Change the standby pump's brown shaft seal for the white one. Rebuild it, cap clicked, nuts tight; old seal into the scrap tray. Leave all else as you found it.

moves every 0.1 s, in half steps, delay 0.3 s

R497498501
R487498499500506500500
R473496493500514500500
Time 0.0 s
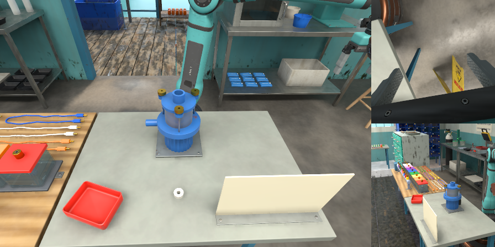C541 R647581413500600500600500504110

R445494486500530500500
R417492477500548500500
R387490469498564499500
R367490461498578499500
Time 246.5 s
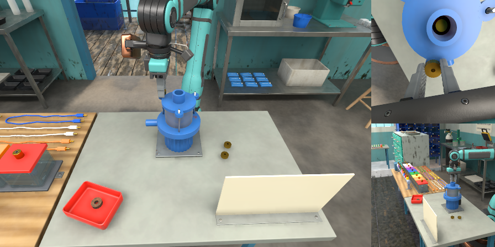C541 R482592392500600500486500401024

R499498502500644500500
R499498502501644498500
R499500502501636498500
R499498502500600500500
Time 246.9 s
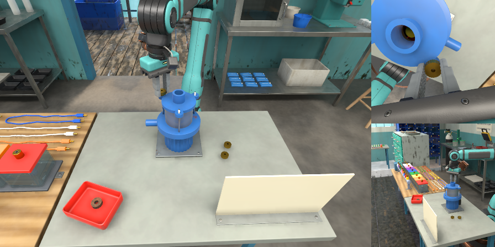C541 R482592392500600500420500440024

R499498502500550500511
R499498502500480500500
R499498502501420498500
R499500502501380498500
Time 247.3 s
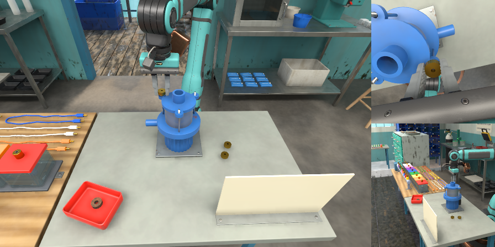C541 R482592392500600500400500504025

R499500502500364500500
R499500502500358500500
R501498503500356500500
R501498503500356500500
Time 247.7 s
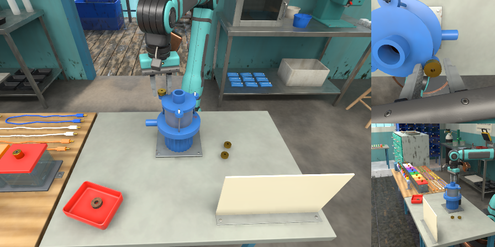C541 R482593392500600500406500466035

R500498500500356500500
R499498502500356500500
R499498502500356500500
R499498502498358499500
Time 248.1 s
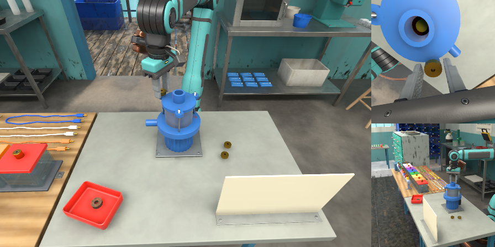C541 R482593392500600501457501409035

R499498502498358499500
R499498502498358499500
R500498500498356499500
R502498501498356499500
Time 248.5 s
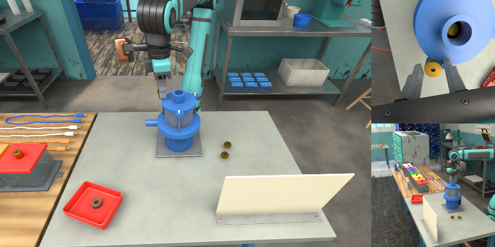C541 R482593392500600501534501406035

R500498500498356499500
R499500502500356500500
R499500502500358500500
R499500502500358500500
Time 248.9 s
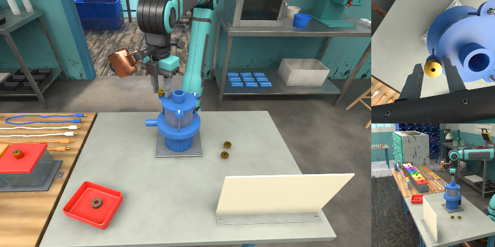C541 R482592392500600500591500457035

R499498502498364499500
R499498502498400499500
R499498502498450499480
R499498502500522500500
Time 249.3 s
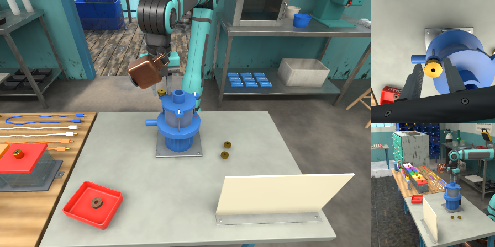C541 R482593392500600500594500534035

R500498500500580500500
R500498500500620500500
R500498500500638500500
R500498500500644500500
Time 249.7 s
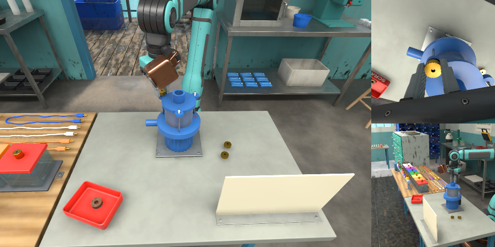C541 R482593392500600500584500555024

R500498500500646500500
R499498502500646500500
R499498502500646500500
R499498502500646500500
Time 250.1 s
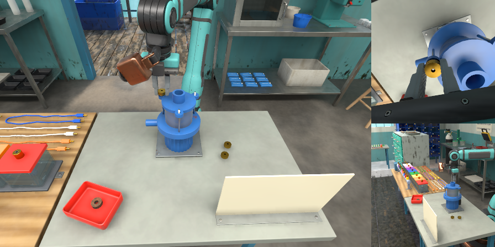C541 R482593392500600500599500485024

R499498502500646500500
R499498502500646500500
R499498502500646500500
R499498502500646500500
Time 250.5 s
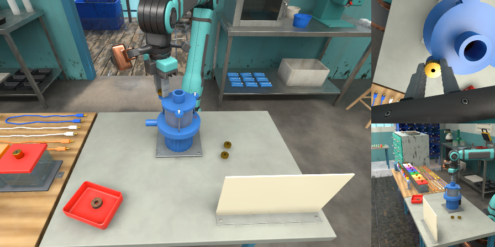C541 R482593392500600500558500419024

R499498502500646500500
R499498502500644500500
R499498502500644500500
R499498502500644500500
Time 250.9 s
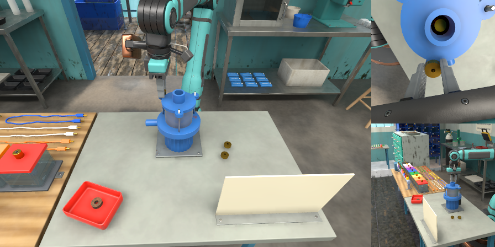C541 R482593392500600500482500402024

R499498502500638500500
R499498502500602500500
hold
R499498502500524500500
